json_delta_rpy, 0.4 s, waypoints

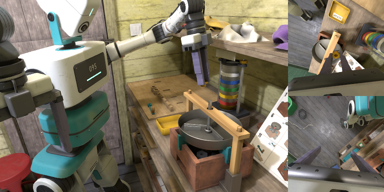R 240 -400 1137, 0 0 -100, 34 94 0, 128. L 530 105 1143, 19 -9 -98, 43 90 0, 29. Base. Camera 557 -632 1403, -30 87 -40, 95 30 -7

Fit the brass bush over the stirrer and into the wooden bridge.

{"right": {"position": {"x": 0.1, "y": -0.1, "z": -0.1}, "rotation": {"roll": 0.1, "pitch": 0.0, "yaw": 0.0}}, "left": {"position": {"x": 22.8, "y": -73.3, "z": -1.6}, "rotation": {"roll": 0.0, "pitch": -0.2, "yaw": -1.8}, "grip": 0.15}}
